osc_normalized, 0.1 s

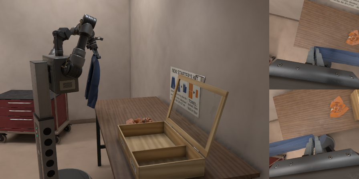R 390 17 540, 33 -11 -94, -33 -94 0, 6. L 490 311 540, 41 -15 -90, -33 -94 0, 5. Base. Camera -508 -1960 717, 53 82 -22, 84 -54 -1

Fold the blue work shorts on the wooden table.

[0.000, 0.000, 0.000, 0.000, 0.000, 0.000, 0.92, 0.000, 0.000, 0.000, 0.000, 0.000, 0.000, 1.00, -0.037, 0.000, -0.001]
